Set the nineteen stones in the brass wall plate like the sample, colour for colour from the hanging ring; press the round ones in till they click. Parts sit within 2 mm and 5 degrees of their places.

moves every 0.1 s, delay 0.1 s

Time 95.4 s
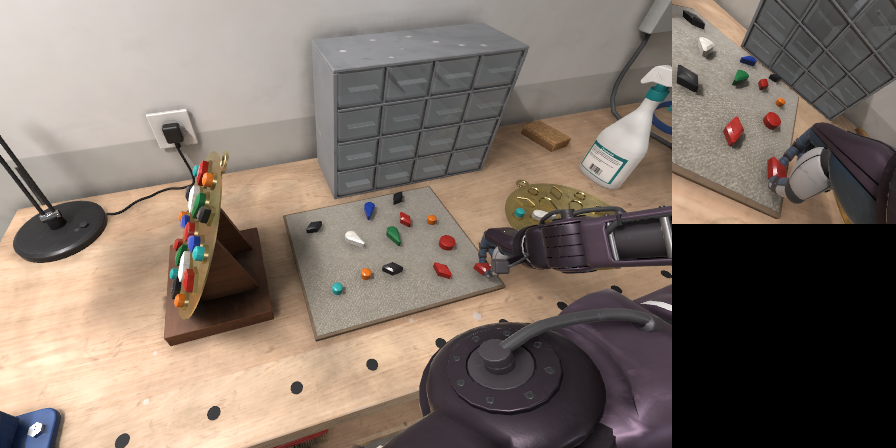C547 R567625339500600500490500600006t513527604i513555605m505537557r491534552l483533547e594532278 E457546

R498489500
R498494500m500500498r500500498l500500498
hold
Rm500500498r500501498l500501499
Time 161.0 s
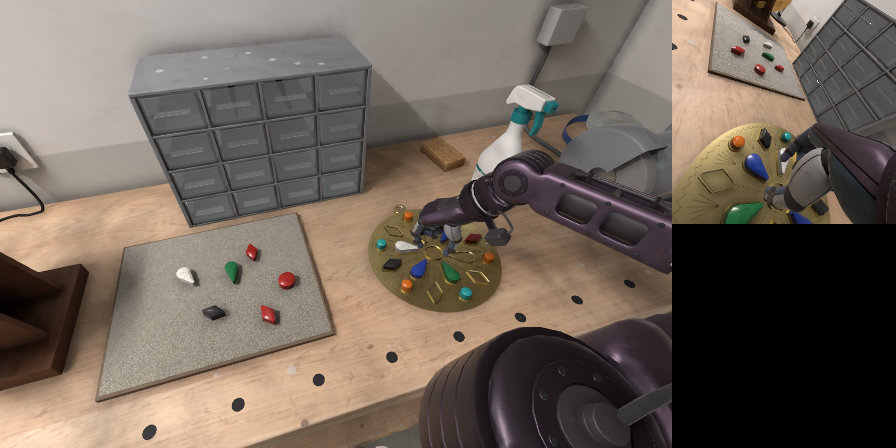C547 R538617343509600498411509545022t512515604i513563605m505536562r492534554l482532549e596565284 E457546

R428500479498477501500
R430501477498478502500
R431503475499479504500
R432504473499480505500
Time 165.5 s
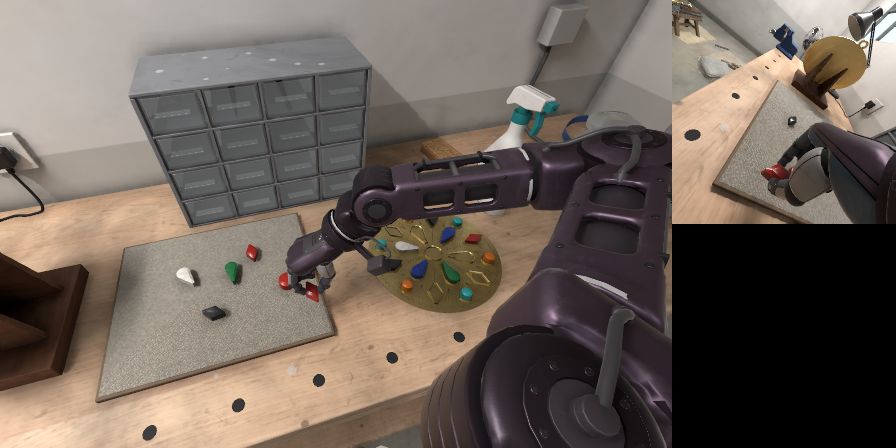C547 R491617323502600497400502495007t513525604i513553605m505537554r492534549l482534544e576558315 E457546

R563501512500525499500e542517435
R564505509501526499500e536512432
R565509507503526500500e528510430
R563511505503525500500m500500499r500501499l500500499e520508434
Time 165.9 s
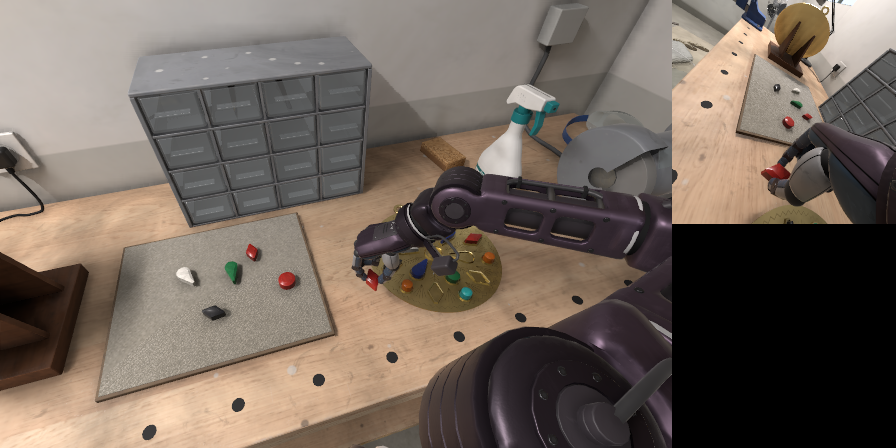C547 R516617328501600496404502528007t513525604i513553605m505538553r491535548l482535544e594564290 E457546

R556512503503521500500e512506444
R543511502502516500500
R529510501501511500500
R514507501500506500500
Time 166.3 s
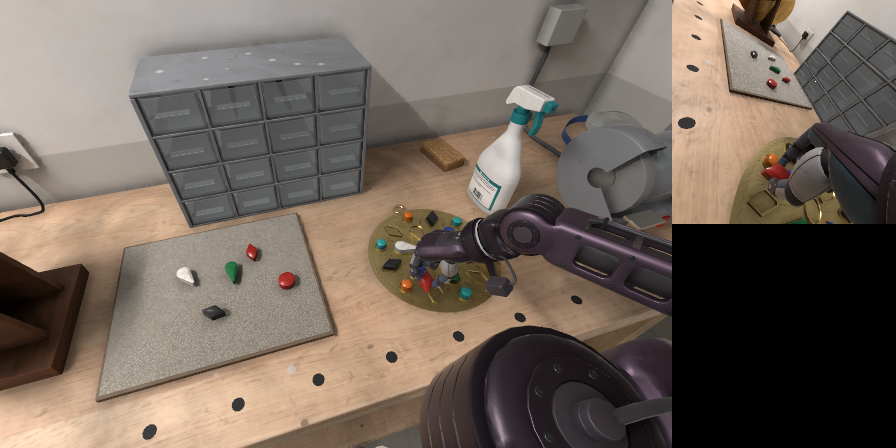C547 R538621329500600500416500555007t513525604i513553605m505538552r491535547l482535543e599566267 E457546

R505503501500503499500
hold
hold
hold
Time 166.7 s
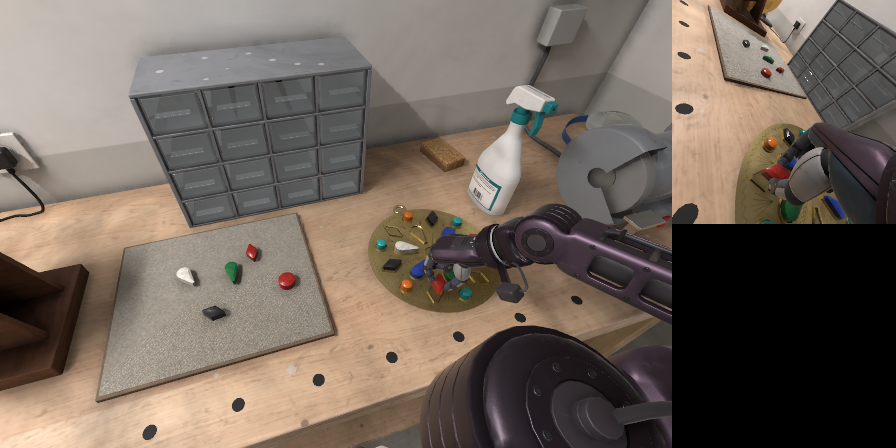C547 R543623330500600500420500560007t513525604i513553605m505538552r491535547l482535543e600566264 E457546

hold
R498500500
R497500500
hold
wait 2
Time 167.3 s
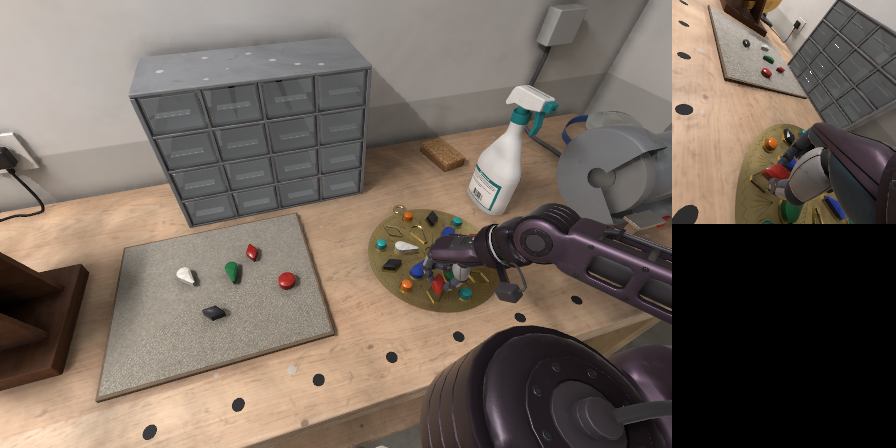C547 R542623330500600500420500560007t513525604i513553605m505538552r491535547l482535543e600566265 E457546

R499506500500501500500
R499512500
R499514500500501500500
R499512500
R498507499e499506500
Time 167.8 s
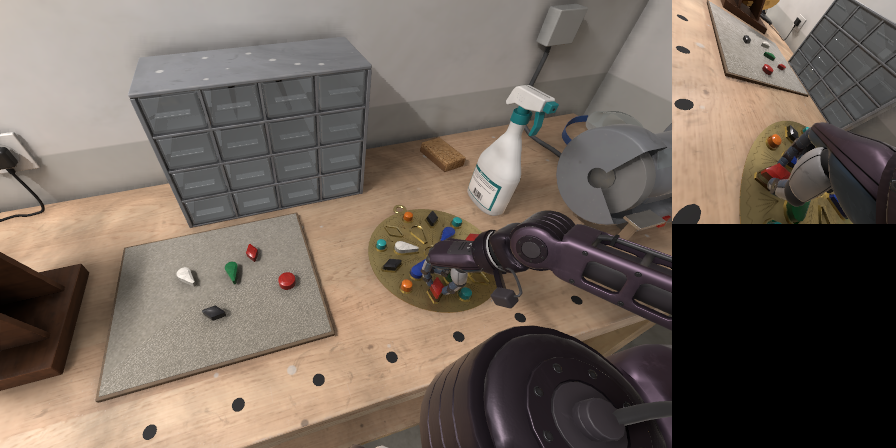C547 R542627330500600500420500560007t513525604i513553605m505538552r491535547l482535543e600567265 E457546

R498503498
R498501500
R499501502
hold
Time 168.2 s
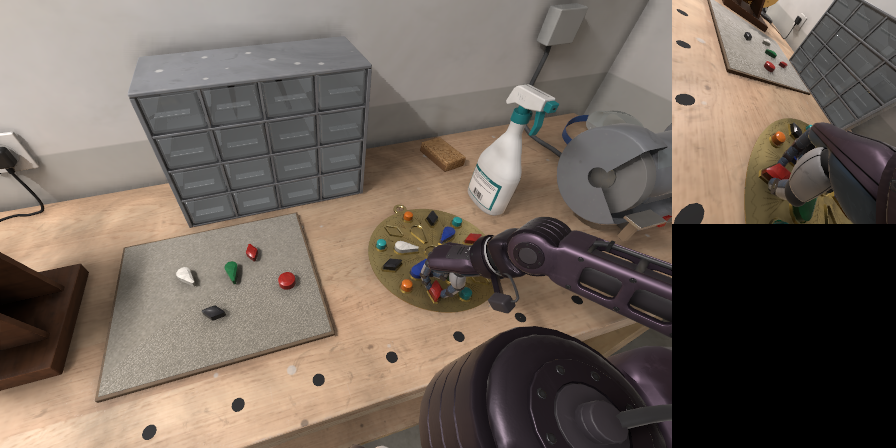C547 R542629329500600500420500561007t512525604i513553605m505538552r491535547l482535543e599568265 E457546

R499501500
hold
hold
R499500499t501511497i501489497
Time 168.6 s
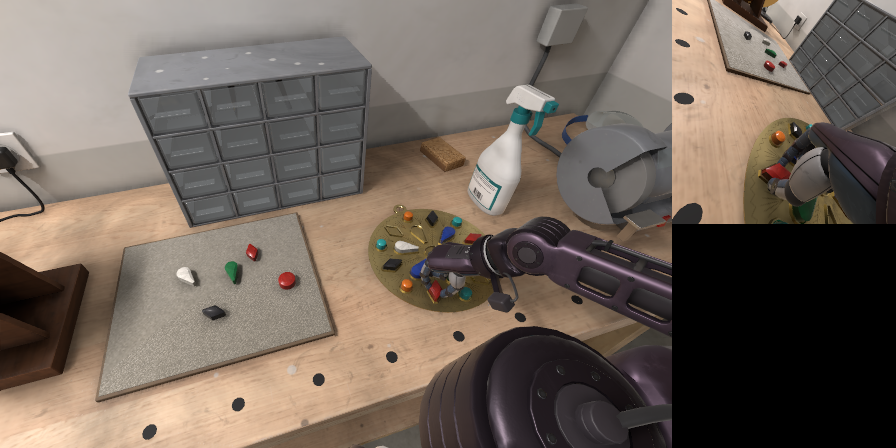C547 R542629330500600500420500560007t513525604i513553605m505537552r491535547l482535543e599568265 E457546

R499499499500500500500t500504499i500496499
Rt500499500i500501500
R498498500t500497500i500503500
R498492500t500495500i500505500
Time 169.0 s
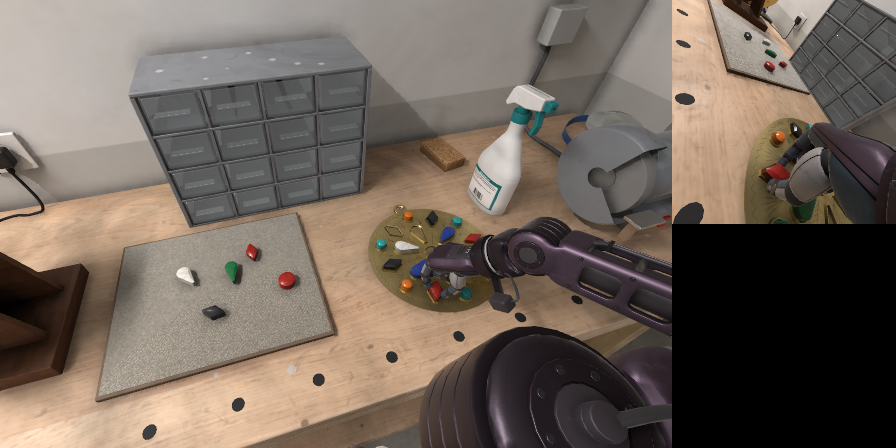C547 R542629330500600500420500560010t512524604i513554605m505537552r491535547l482535543e599568265 E457546

R496485501t500486500i500514500m500499504r500500503l500499503
R484479502500497500500t500488500i500512500m500499505r500499503
R468476504499494500500r500499506l501498505
R451480507498491500500m500500505r500500504l500500503e492499545
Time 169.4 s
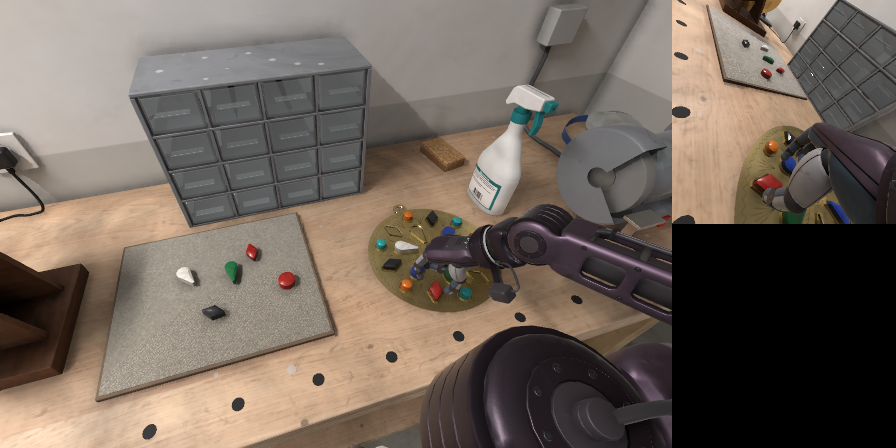C547 R539623330499600500419499559027t512512604i513567605m505536556r492535550l481534545e599567266 E457546

R440487509498490500500m500500505r500500503l500500503e486500558
R435493510499489500500r500500502l500500501e479496566
R435496508499488501500m500500503l500500501e473491566
R436499505500488501500r500500502l501500501
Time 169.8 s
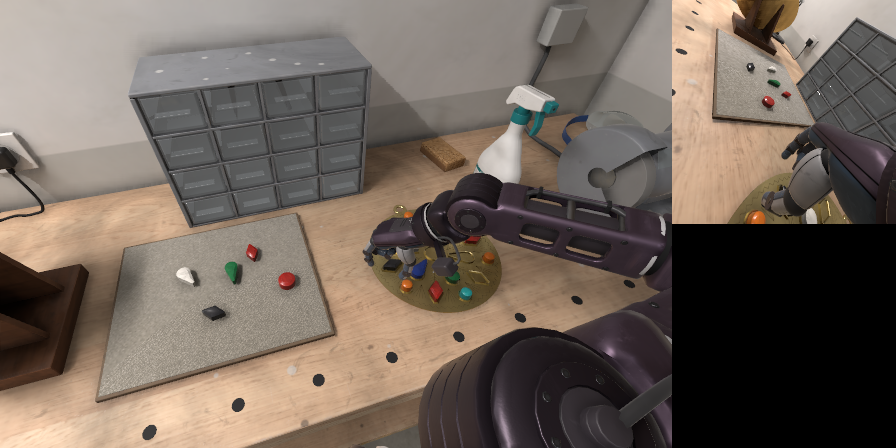C547 R516618333500600498412501547029t512510604i513568605m505536561r492534554l482533548e595565287 E457546

R436500504501487501500
R438503502501488500500r500500501
R439506500502489500500r500499501
R447508498502491500500l500499501
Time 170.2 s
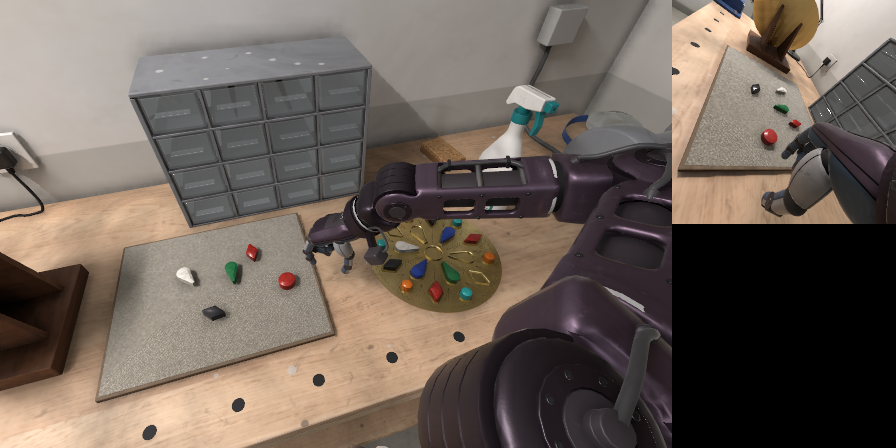C547 R492618335500600498405501531029t512510604i513568605m505536562r492534555l482533549e579559312 E457546

R456509497502492501500
R470508497501495501500
R482506498500497501500
R492504499
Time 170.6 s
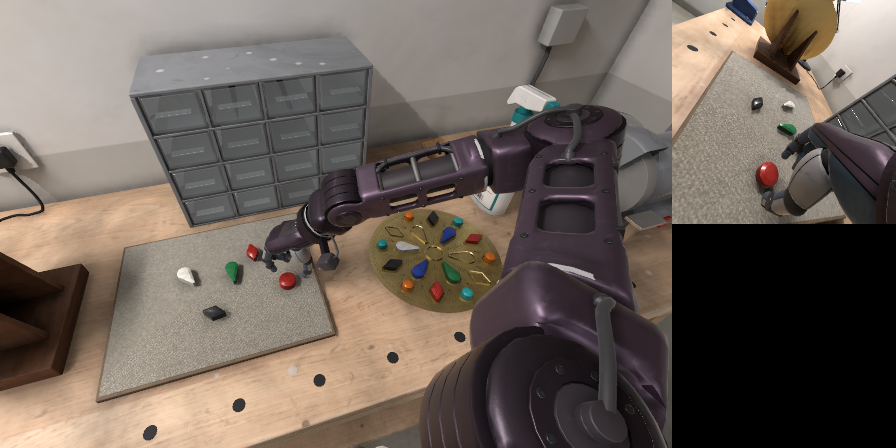C547 R476622334500600500402500522029t512510604i513568605m505536562r492534556l482532550e563555326 E457546

hold
hold
R500499499
hold
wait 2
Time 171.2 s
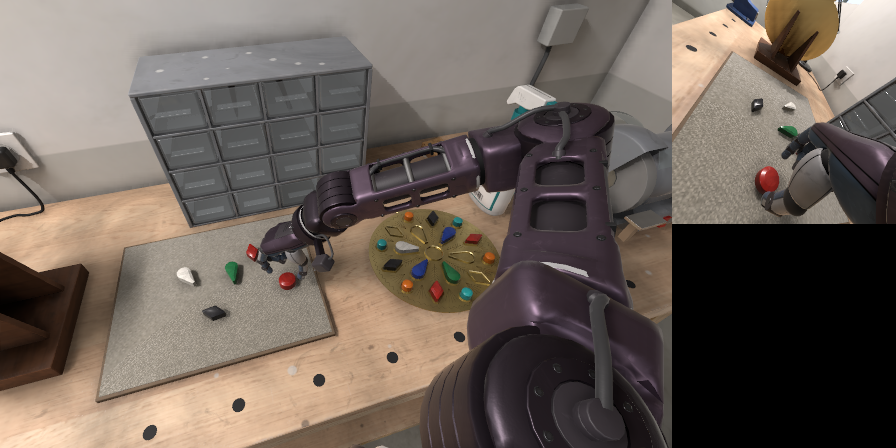C547 R475622334500600500402500521029t512510604i513568605m505536562r492534556l482532550e560555327 E457546

R501500499
hold
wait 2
R499505499t500506500i500495500
R499510499501499499500
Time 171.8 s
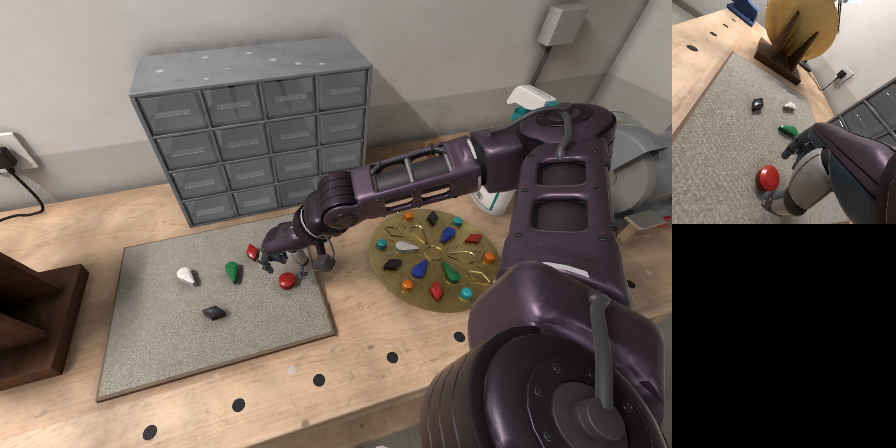C547 R475622334500600500402500521029t512510604i513568605m505536562r492534556l482532550e561555327 E457546

R499513499i500495500
R499511499t500504500i500495500
R499507499t500503500i500495500
Rt500503500i500495500
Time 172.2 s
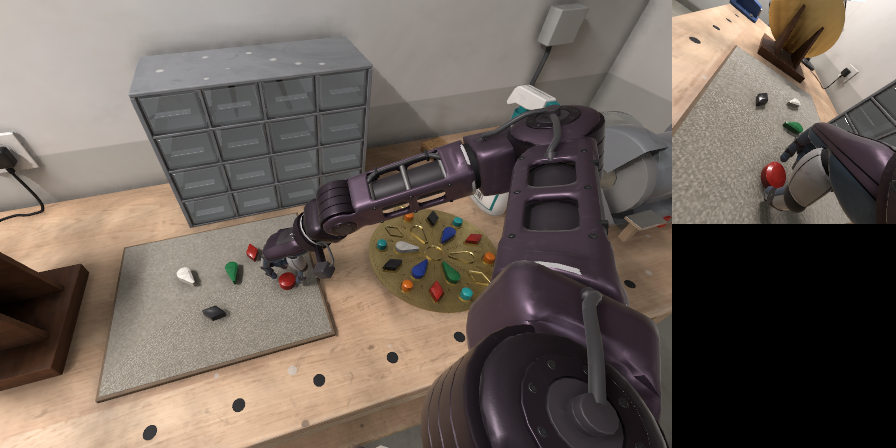C547 R475627334501600500402501520021t512516604i513562605m505536562r492534556l482532550e559556327 E457546

Rt500503500i500495500
Rt500504500i500495500
Rt500502500i500497499
R500500499t501508499i501492498m500500498r500500498l500501499
Rt501513497i502486496m500500497l501500498
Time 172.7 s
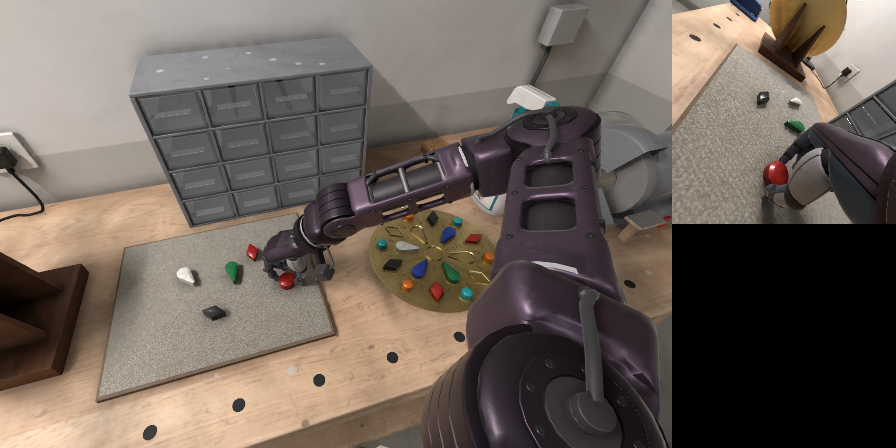C547 R475627334501600500402500520017t512518605i513558606m505536562r492534556l482532550e559557328 E457546

Rt501515496i502486496r500500497
Rt501516496i502485496m500500497l501500498
R499495499m500500497r500500498l501500498
R499487499r500500498
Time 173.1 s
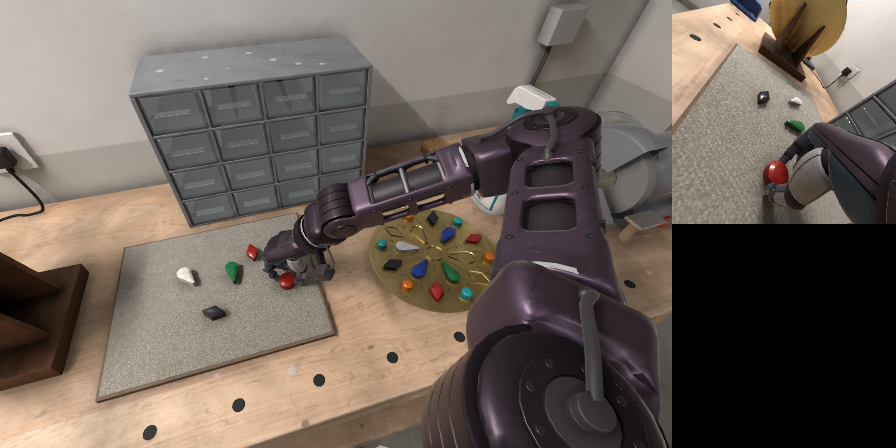C547 R475628334501600500402500520015t512519604i513557605m505536559r492533553l483533548e559557328 E457546

R508481502500502500500m500500497r500500498l500500498
R525480507499505499500
R543482512499507498500m500500497r500500498l500500498
R555486514499508497500
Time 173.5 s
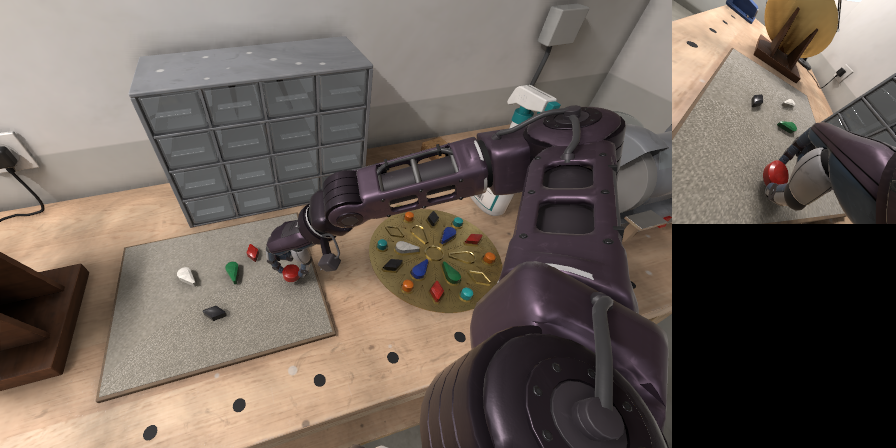C547 R480622336501600500403501523015t512519604i513557605m506536556r492533551l482533546e565556324 E457546

R561491515499509497500r500500498l500501498
R564494515498509497500m500501499r500501498e541519455
R565497515499510498500
R565501514500510499500
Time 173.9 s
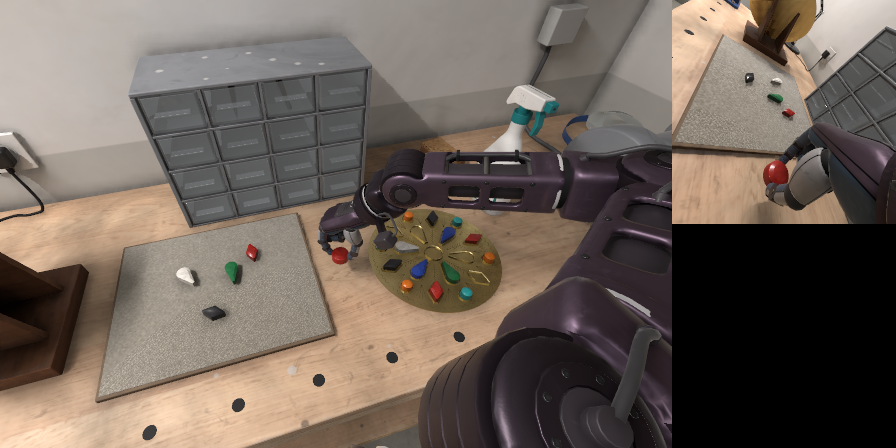C547 R503617342504600498406504535015t512519604i513557605m506537554r492533549l482534544e582560309 E457546

R566505515501510500500
R565507515502509502500e520515457
R559509515502509502500m500501499r500501499l500501499e514514465
R551510513502508502500e509511473
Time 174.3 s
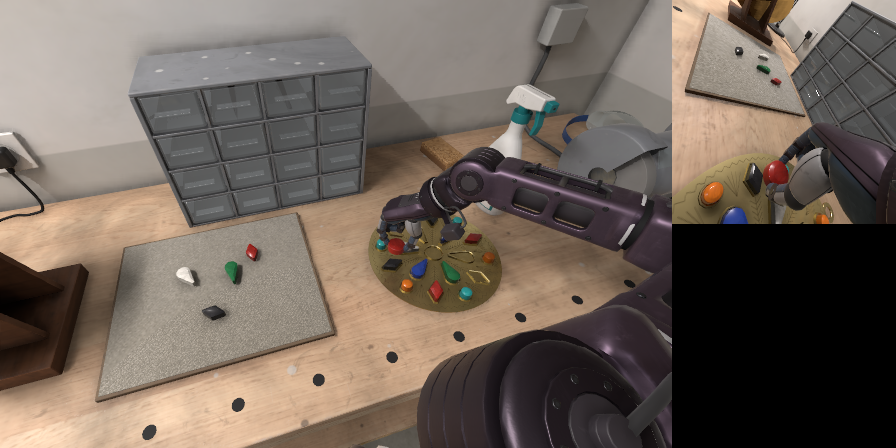C547 R529618348502600499412503547015t512519604i513557605m506537553r492534548l482534544e593567291 E457546

R539510510501507501500e505507483
R524508506501505500500
R512506503500504500500r499501499
hold
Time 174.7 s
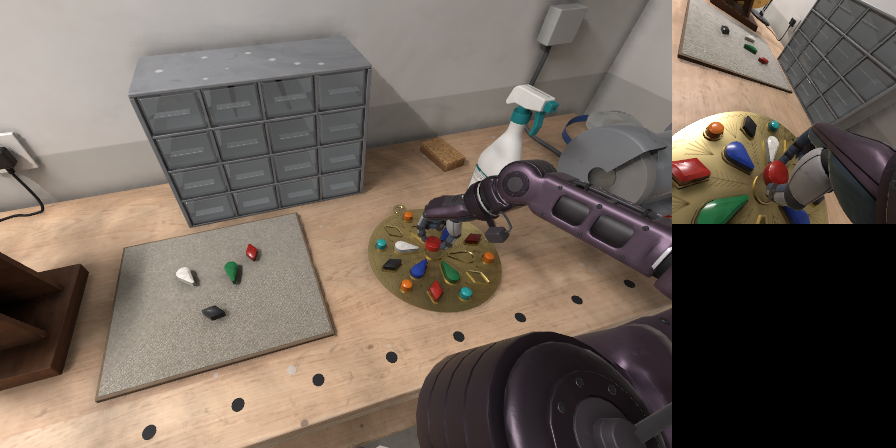C547 R545622352500600500416500555016t512519604i513557605m506538552r492535547l482535543e595570283 E457546

hold
R498499501500500499500
hold
hold
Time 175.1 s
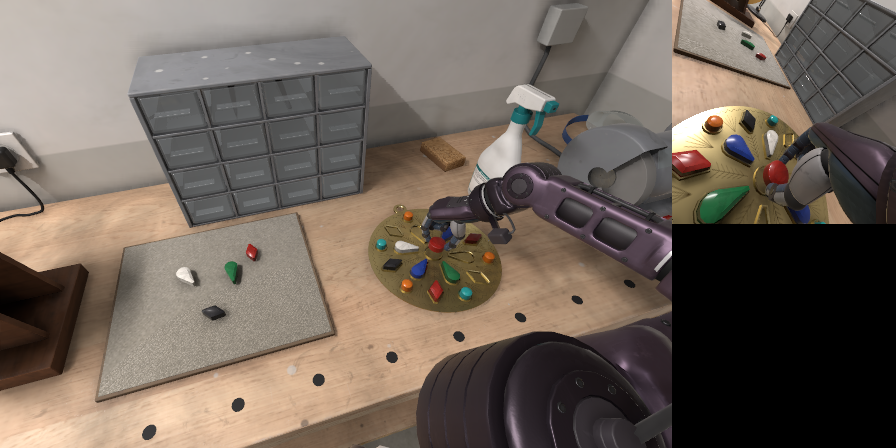C547 R546623352500600500418500557016t512519604i513557605m506538552r491536547l482535543e596570282 E457546

R499500499
hold
R499503499
R499508500
